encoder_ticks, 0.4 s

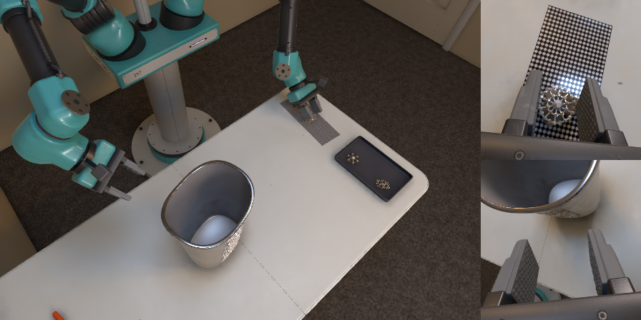R joints 16 33 71 22 50 128, 728 -454 313, 52 44 -74, 41 -88 -23, 50. L joints -3 54 103 33 -32 138, 715 208 36, 76 3 -66, 3 -100 0, 36. Camera 1149 -512 963, -41 36 -84, 65 76 1
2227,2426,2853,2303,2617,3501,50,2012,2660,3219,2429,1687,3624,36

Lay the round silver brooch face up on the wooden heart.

2227,2426,2852,2304,2617,3501,50,2013,2669,3217,2419,1681,3633,52
